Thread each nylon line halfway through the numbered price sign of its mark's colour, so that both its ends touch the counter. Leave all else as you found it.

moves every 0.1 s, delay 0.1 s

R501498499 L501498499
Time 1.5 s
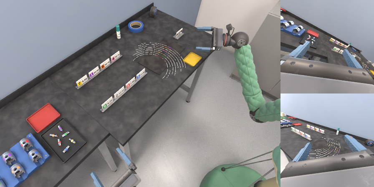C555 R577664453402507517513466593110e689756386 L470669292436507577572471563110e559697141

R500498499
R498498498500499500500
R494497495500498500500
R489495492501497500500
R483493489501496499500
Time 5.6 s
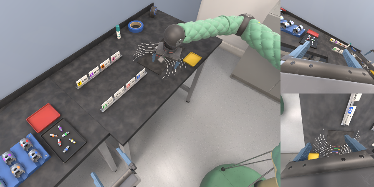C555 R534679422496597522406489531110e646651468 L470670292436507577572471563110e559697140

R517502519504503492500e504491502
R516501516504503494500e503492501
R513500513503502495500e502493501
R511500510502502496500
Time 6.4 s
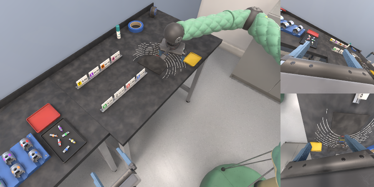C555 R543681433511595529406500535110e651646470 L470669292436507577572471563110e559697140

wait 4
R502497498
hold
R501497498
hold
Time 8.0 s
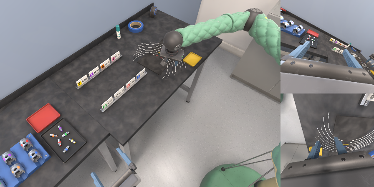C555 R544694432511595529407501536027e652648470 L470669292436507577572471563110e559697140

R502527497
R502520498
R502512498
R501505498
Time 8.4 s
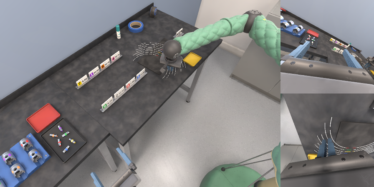C555 R545704431511595529407501535007e653650470 L470669292436507577572471563110e559697140

hold
hold
hold
R501501499
R500504499
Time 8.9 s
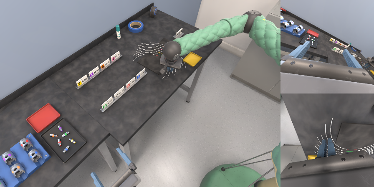C555 R545705431511595528406500535007e653650469 L470669292436507577572471563110e559697140

R500507500500499500500
R500507500
R501505499
R500502499
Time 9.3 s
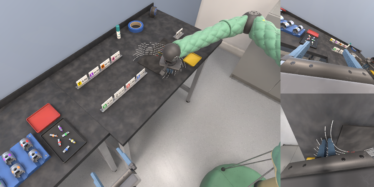C555 R544708431511595528406501535007e653651469 L470670292436507577572471563110e559697140

R500500499
hold
R501498499501500501493
hold
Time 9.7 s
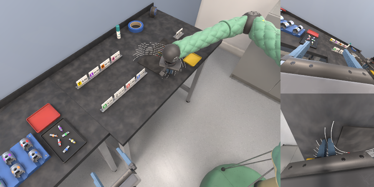C555 R544709431511595529406500535007e652652469 L470669292436507577572471563110e559697140

R501498499500500500500
hold
hold
hold
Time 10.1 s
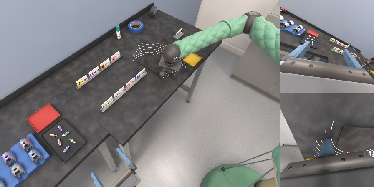C555 R544709431511595529406500535000e652652469 L470670292436507577572471563110e559697140

R501498499500500500510
R501498499500500500509
hold
hold
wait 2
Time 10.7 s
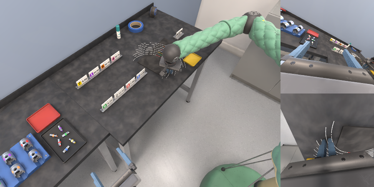C555 R544709431511595529406500535008e653652469 L470669292436507577572471563110e559697140

R501499499
hold
R501500499500500500492
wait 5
R501497499
R501492499500499500500
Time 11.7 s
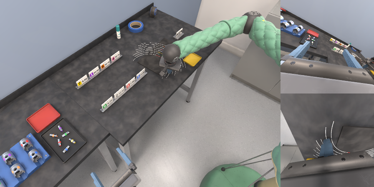C555 R544709431511595529406500535000e652652469 L470670292436507577572471563110e559697140

R500482500
R499472500500497500500e494495500
R498462501500495500500e493492500
R497453503500493500500
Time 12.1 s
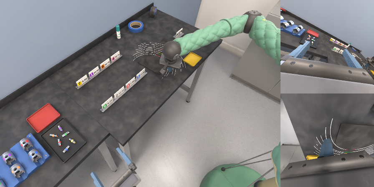C555 R544701431510595529405500532000e652649470 L470669292436507577572471563110e559697140

R495446504500491500500
R494445505501490500500
R491444506501489500500
R489446509500488500500
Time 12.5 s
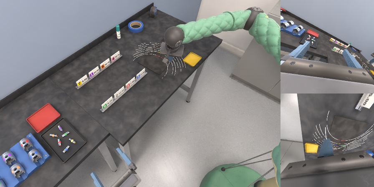C555 R541680433506595530402500519000e651645470 L470669292436507577572471563110e559697140

R484448512500487500500
R479453515500487500500
R473456519500486500500e472496496
R469458522500486500500e469494495
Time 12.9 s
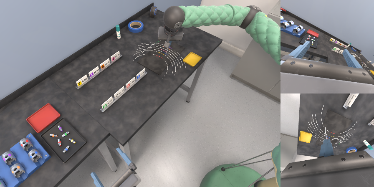C555 R533660439500595530400500501000e644643469 L470669292436507577572471563110e559697140

R468462521501487500500e470493495
R466466518501487501500e466495493
R466476508501487501500e468492493
R466488498501488500500e470490493
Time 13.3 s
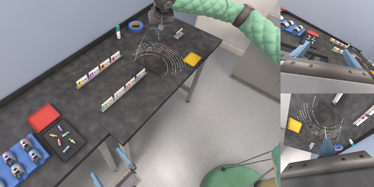C555 R520646447495595530402500482000e633639467 L470670292436507577572471563110e559697140

R464501486501489500500e469490492
R463512476500491501500e466496490
R463520470500492501500
R462524467500492501500
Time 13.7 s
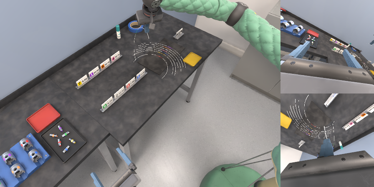C555 R504648441490595529405500468000e621637463 L470670292436507577572471563110e559697140

R463524466500491500500
R463524465500491500500
R463524465501492501500
R463525464500492501500e462512480
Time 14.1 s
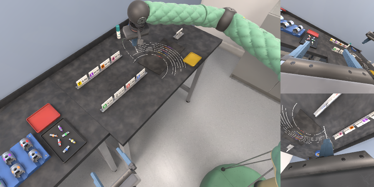C555 R489659427487595527410501456000e607642457 L470670292436507577572471563110e559697140

R463524465500492501500e463511479
R463524465500492500500e462510477
R463524466500492500500
R462524465500491501500
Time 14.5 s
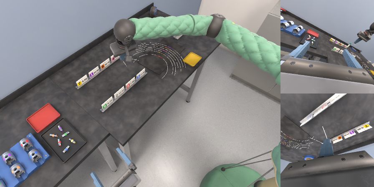C555 R473670413484595526415501447000e592645449 L470670292436507577572471563110e559697140

R464524466500491501500
R465523466500492501500
R466522466500494501500
R470522468500495501500
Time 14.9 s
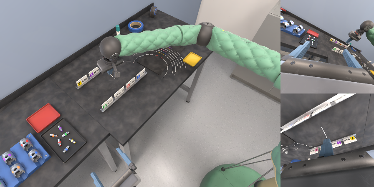C555 R458680399481595524422500437000e580650438 L470670292436507577572471563110e559697140

R477521470e473509474
R483519472
R489514477500502500500
R494512482500503500500
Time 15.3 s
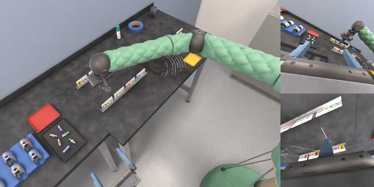C555 R449689387480595523424500435000e572653430 L470669292436507577572471563110e559697140

R497508488
R499504492500501501500
R500500497500501501500
R501499499
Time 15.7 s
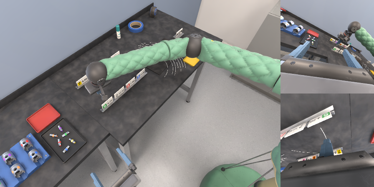C555 R447693383480595524422500437000e570655428 L470670292436507577572471563110e559697140

hold
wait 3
R502499501
hold
hold
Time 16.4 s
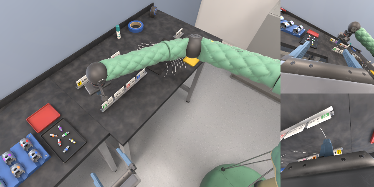C555 R447693383480595524422500437000e570655428 L470670292436507577572471563110e559697140

hold
R501500499
R502502498
R503505497
R503506497
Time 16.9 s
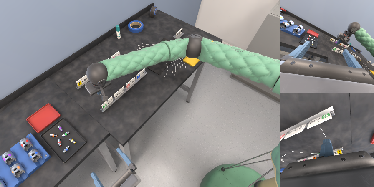C555 R447694382480595524422500437000e570656428 L470669292436507577572471563110e559697140

R503504497
R504501497
R504498498
R504497498
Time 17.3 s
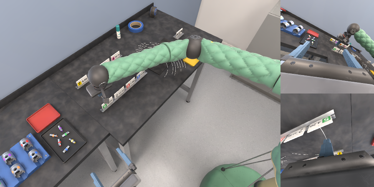C555 R449696381480595524422500437000e571657428 L470670292436507577572471563110e559697140

R503496497500500499500
R504497496499498499500
R504500494497495497500
R505503494496491494500
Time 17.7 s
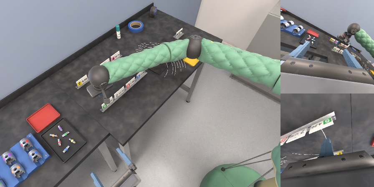C555 R450695380481596523423500436000e571657428 L470670292436507577572471563110e559697140

R505504492494487492500
R506504492493486492500
R505503493493486491500e493501492
R505501493493485491500
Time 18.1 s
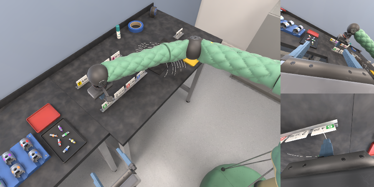C555 R452698377489599512436502423000e570658427 L470670292436507577572471563110e559697140

R505500493493485491500
R506500494493486492500
R505499495494489493500
R504499496496492495500
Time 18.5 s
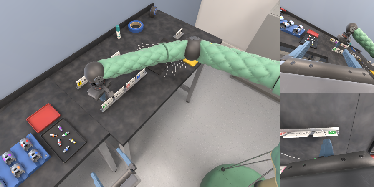C555 R453699375499600501453501412000e569658426 L470670292436507577572471563110e559697140

R503499497498496497500
R502499499499499499500
R501498501
hold
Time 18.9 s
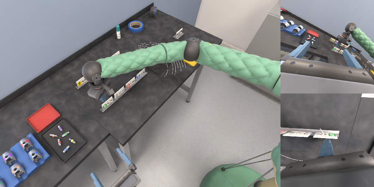C555 R454699374503600498458500409000e568658425 L470669292436507577572471563110e559697140

hold
R501498499500500500510
hold
hold
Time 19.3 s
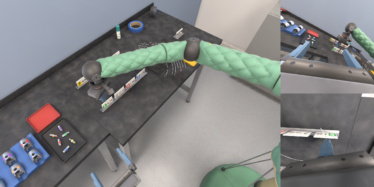C555 R454699374504600498458500409004e568658425 L470669292436507577572471563110e559697140

hold
R501498500500500501528
R501494501
R501490501500500500513
